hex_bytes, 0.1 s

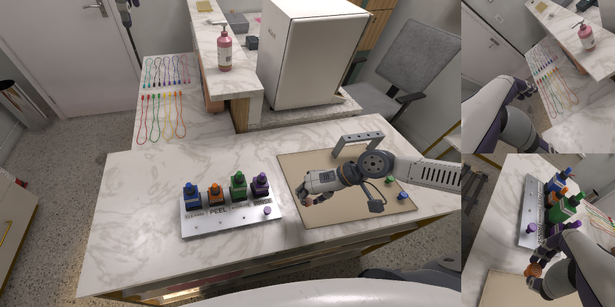R 249 590 290, 1 100 0, -99 1 15, 18, tips 15 31 124, 24 63 125, 6 63 125, -10 42 56, -22 41 51. L -195 127 465, 0 100 0, 21 0 -98, 96, tips 15 12 123, 21 -106 124, 4 -106 125, -13 -107 122, -28 -104 102. Base. Camera 687, 0 77 63, 100 0 0

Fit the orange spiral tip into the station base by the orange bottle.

85591E7E7800800800F7B800800800800800800800800800800800800800800800800800800800800800000800800800800800800800800800800800800800800800800800800
